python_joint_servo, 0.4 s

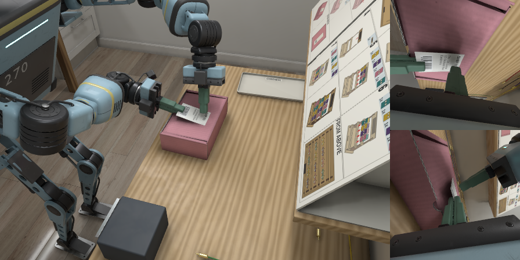R joints 104 5 -107 98 -1 -93 17, 585 39 84, 98 0 -21, 21 0 98, 0. L joints 123 16 -105 60 117 -62 -51, 656 48 99, 11 -40 -91, 99 4 10, 0. Torso joints 413. Base. Camera 879 -624 682, -26 68 -69, 95 32 -3
right.servo_j([1.823, 0.092, -1.871, 1.714, -0.015, -1.628, 0.301])
right.gripper.move(0.000)
left.servo_j([2.141, 0.275, -1.837, 1.040, 2.050, -1.076, -0.896])
left.gripper.move(0.000)
torso.move(0.413)
base.move(0.000, 0.000, 0.000)

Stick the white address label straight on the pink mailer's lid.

right.servo_j([1.823, 0.083, -1.862, 1.710, -0.007, -1.644, 0.296])
right.gripper.move(0.011)
left.servo_j([2.102, 0.271, -1.843, 1.033, 2.035, -1.043, -0.906])
